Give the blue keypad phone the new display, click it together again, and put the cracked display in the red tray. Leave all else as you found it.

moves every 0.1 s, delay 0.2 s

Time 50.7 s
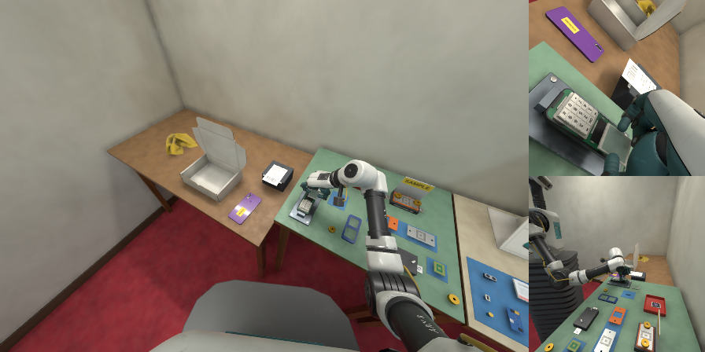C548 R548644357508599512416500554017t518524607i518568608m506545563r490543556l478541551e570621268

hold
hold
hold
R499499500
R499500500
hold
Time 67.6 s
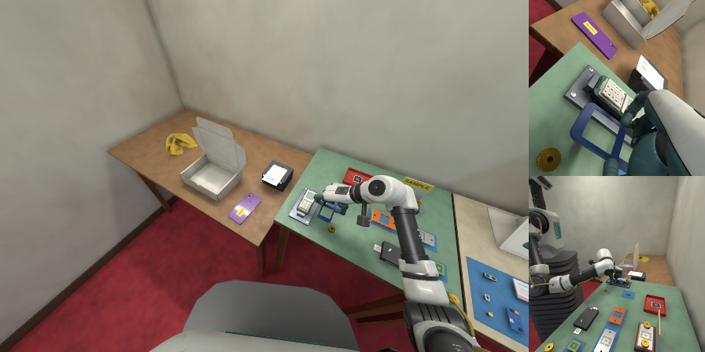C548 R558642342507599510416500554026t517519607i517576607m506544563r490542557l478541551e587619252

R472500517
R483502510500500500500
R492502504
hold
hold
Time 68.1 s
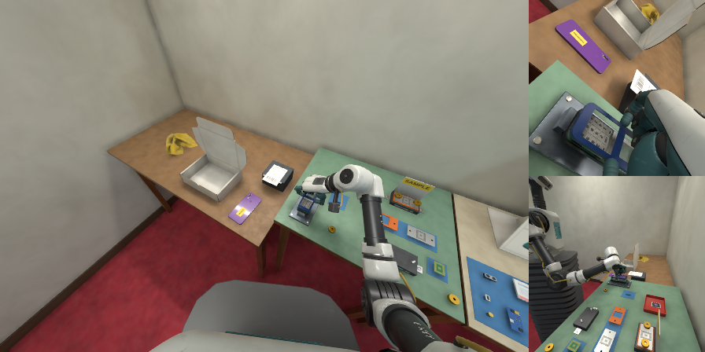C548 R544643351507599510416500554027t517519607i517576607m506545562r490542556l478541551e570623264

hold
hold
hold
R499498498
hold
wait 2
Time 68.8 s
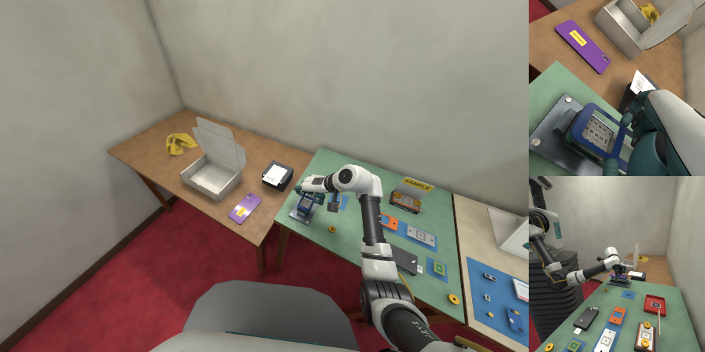C548 R544643351507599511416500554027t517519607i517576607m506545562r490542556l478541551e569623264

R500503500498500501500
R501507501496501501500
R501507501
R500505500
R499504499
R499503499
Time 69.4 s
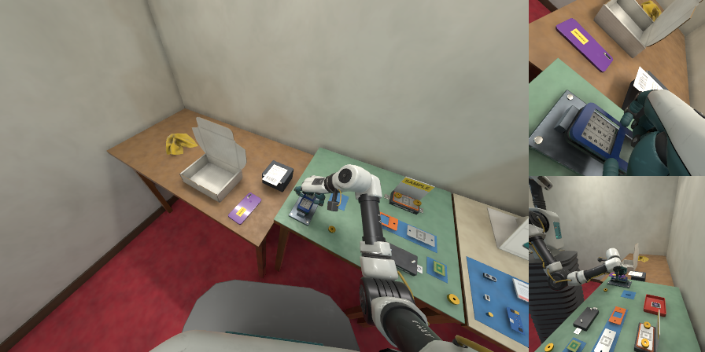C548 R545646352506600507416501554027t517519607i517576607m506545562r490542556l478541551e569623265

R499501499500500500500
hold
hold
Rt501513496i501488497r500501499
Rt500504499i500496499r500501500
Rt500499500i500501500r500499500
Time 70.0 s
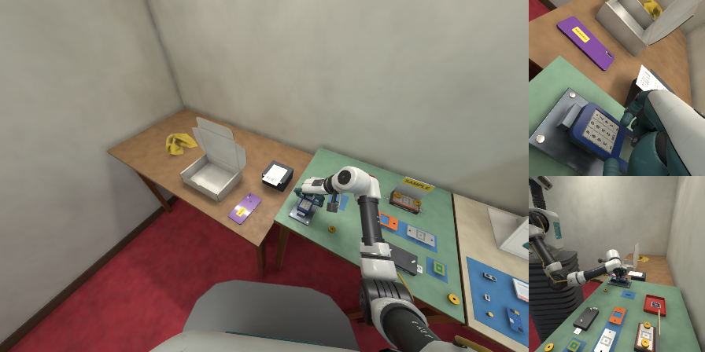C548 R545647352506600507416501554027t517519607i517576607m506545562r490542556l478541551e568623265

Rt500497502i500503502r500499500
Rt500496502
hold
Ri500501501
hold
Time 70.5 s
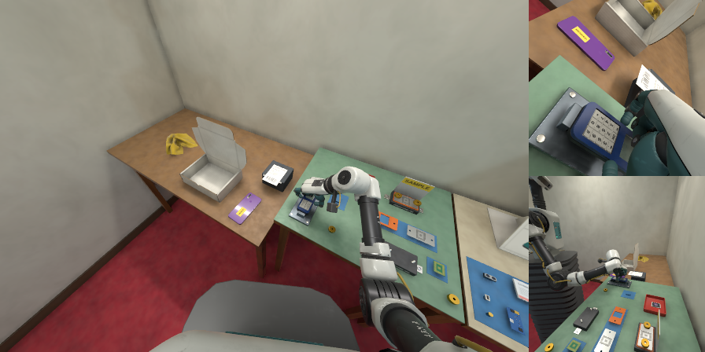C548 R545648352506600507416501554031t516516609i516579609m506545562r490542556l478541551e569623265

R498497500t499500500m500499503r500499502l500499501
R498493499501500499500t499500500i499500500m500499507r500499504l501497503
R499489499504500498500m500498507l500498505
R499490499508500496500t500499500m500499507r500499506
R499492499511499494500m500500505l500500502
R498494498513499492500r499500504l501500502
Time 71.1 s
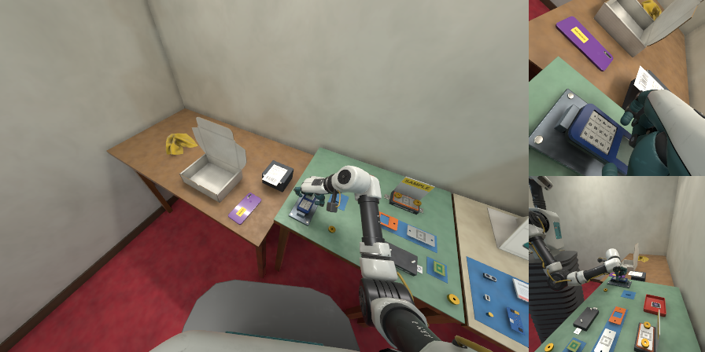C548 R545646352507599509416501554032t516515609i515580610m506543569r491541560l479539554e569623264

R498495498513500492500m500501502r499500502
R499495499513500493500r500500502l500500502
R499494500511500494500l500500502
R499496500507500496500
hold
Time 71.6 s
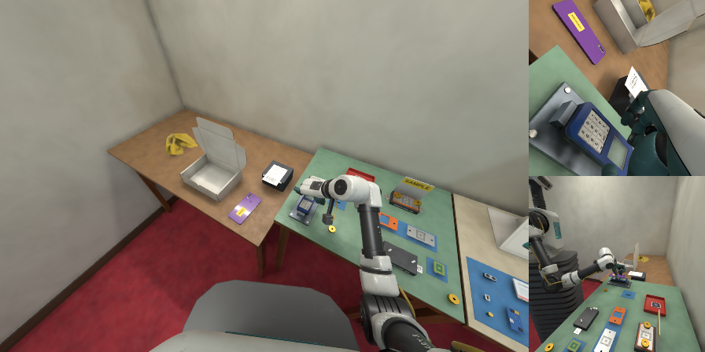C548 R545643352519593530416500554033t516514609i515580610m506544574r490540565l479539558e567626256

Rl500500501
hold
hold
R499499499t502512498i502488498
R499500499
R500501499t501510498
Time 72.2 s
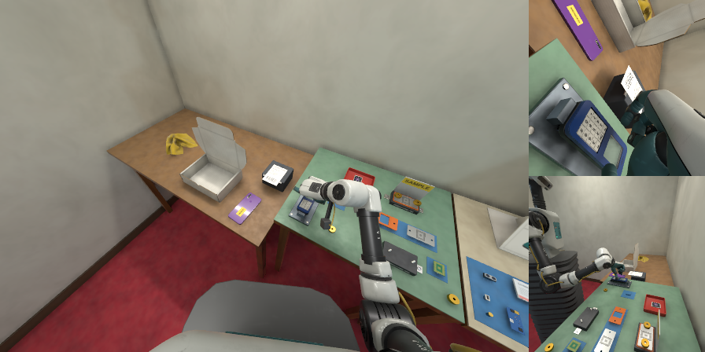C548 R545642353522591536416499554033t516514609i515580610m506544574r490540566l478539560e567627254

R500501499t500507498i501489499
Rt500505499i501488500
R499500499t500504500i501492500
R499501499500500499500t500506500i500495500
R499501499t500507500i500498500
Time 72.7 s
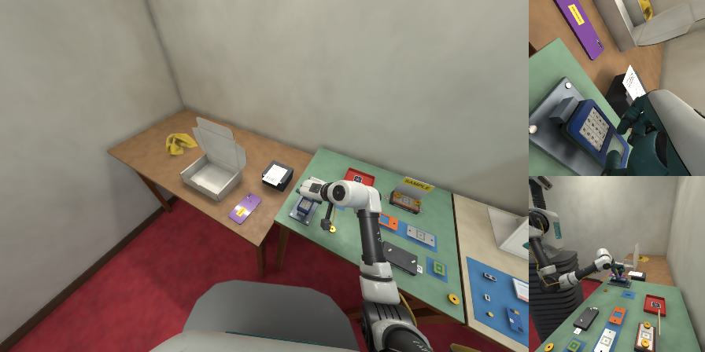C548 R545643353522591536416499554009t517529606i518562608m506544574r490540566l478539560e567627254

R499501499t500497499i500497499
Rt501499498i501495497m500500498r500501498l501501498
R500500500t500502500i500499500m500500501r499500500l501500500
R500500500t500503501i500501501m500500501r500500501
R499501499t500503501r500500501
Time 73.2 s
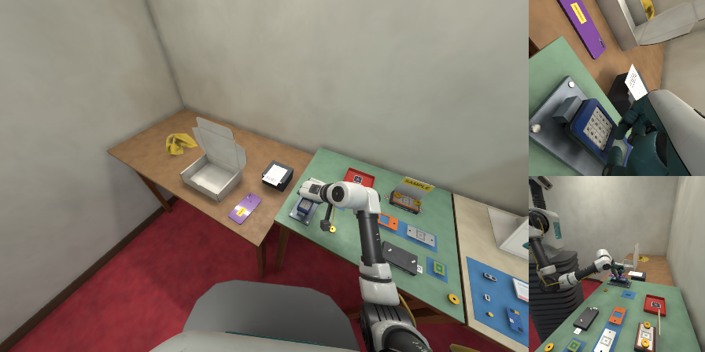C548 R545644352523591536416500554003t517531606i519556607m506544574r490540566l479539559e567628253

R499501499t500499500i500500499
R499500499t500502498i500497498m500500498r500500499l500500499
R500501499t500501499i500499499m499500500r499500500l499500500
R500503499t500503499i500498499m500500499r500500499l500500499
R500506500t501505498i501496498m500500497r500500497l501500497
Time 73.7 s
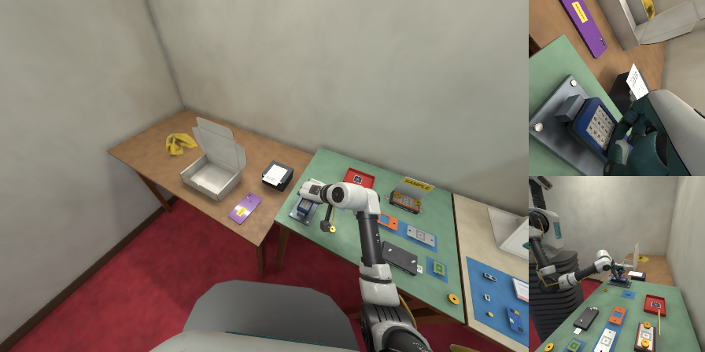C548 R546645352523591536416500554000t517535606i519556607m506544574r490540566l479539559e567628253

R501508500
R502511500m500500497r500500497
R503514499m500500497r500500497l501500497
R504516499m500500497
R504516499m500500497r500500497
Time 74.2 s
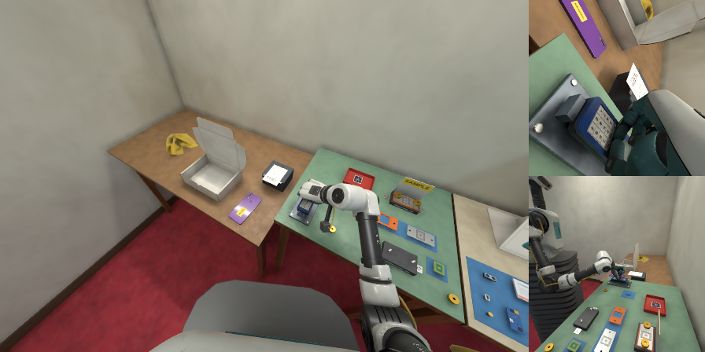C548 R546646353522590537416499554000t518540603i520553604m506544570r490540563l479539556e567628253

R504516499i500498502m500500497r500501497l500500498
Rt500501501m500500497
hold
Rm500501498r499501498l500501499
hold
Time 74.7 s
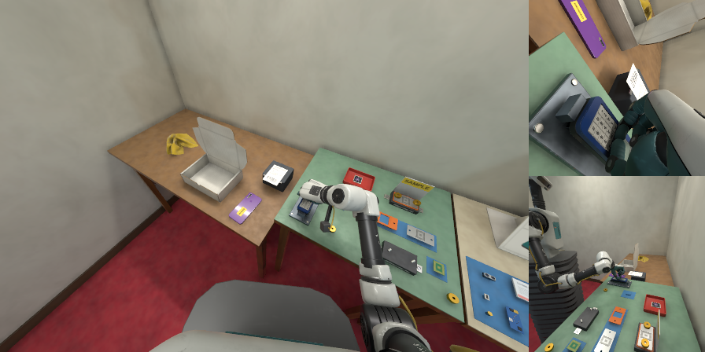C548 R546647354522590537416498554000t518540603i520553603m506544564r490541558l479539552e567628253

hold
R502508498t500498503i499501504r500501500
R501500497t498488510i498511509m500500502r500500502l500500502
R500492497t496475513i496525513m500499508r500499506l500499505
R499485498t497471512i496531512m500499510
R496482497503500497500t498472507i497529507
R494480495506499496500i499515502r500500502l501500502
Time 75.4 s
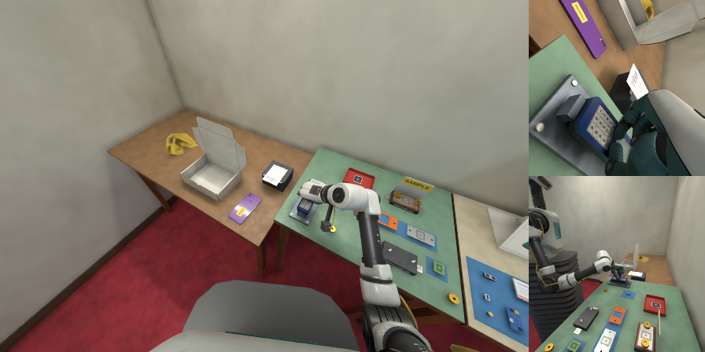C548 R546645352522591536416499554006t516532610i518562611m507544566r490541559l478540554e567628253

R492479491509500494500t500495500i500503500r500500502
R492477490511500493500t500501500i500497500r500500502l500500502
R492478491510500494500t501503500r500500502l500500502
R493481493508500495500i500498500r500500502
R495489496
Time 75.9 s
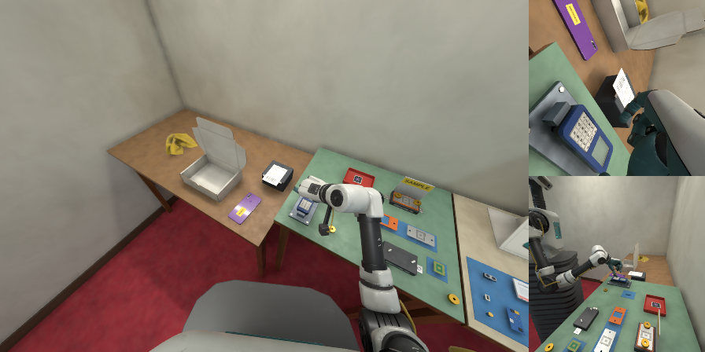C548 R544635350529584546416500554044t514507617i515587618m506544574r490540564l479539558e565629250

hold
R499498500
hold
hold
hold
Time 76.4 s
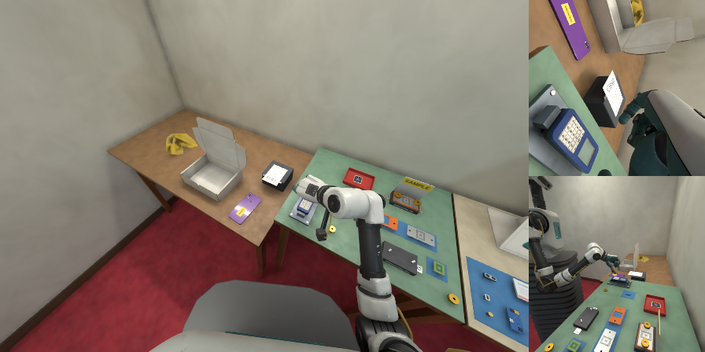C548 R542630348533579552416500554041t515509617i515585618m506544574r490540566l478539560e563630248

hold
hold
hold
hold
hold
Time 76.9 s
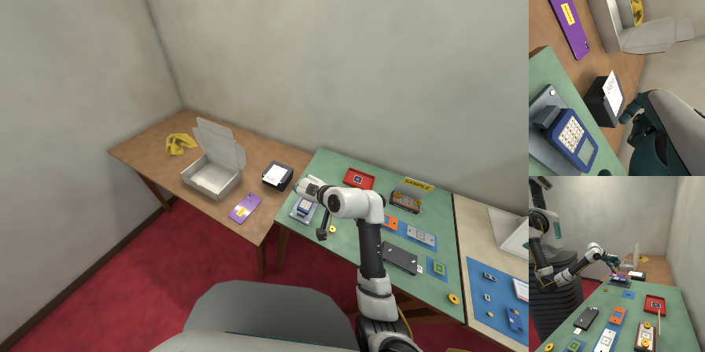C548 R542630348533579552416500554041t515509617i515585618m506544574r490540566l478539560e563630248

hold
hold
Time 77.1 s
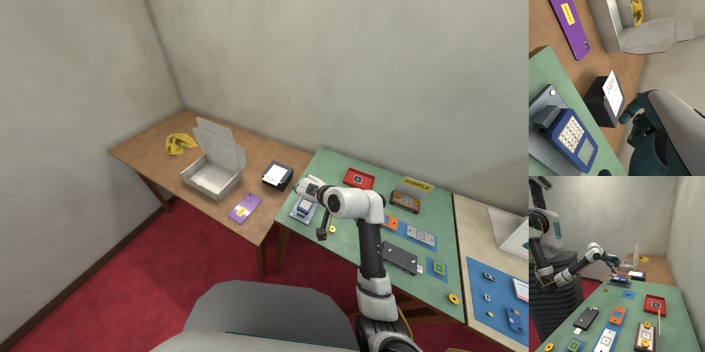C548 R542630348533579552416500554041t515509617i515585618m506544574r490540566l478539560e563630248

hold
hold
hold
hold
R499499500
done
